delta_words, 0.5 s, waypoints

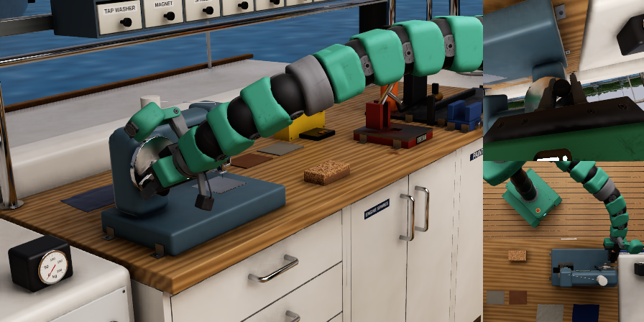R -187 447 1317, -60 59 53, -66 0 -75, 26. Camera 1471, -1 29 96, 100 5 0

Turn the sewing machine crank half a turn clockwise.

R left 3 up 27 near 5 tipaway 0 close 5
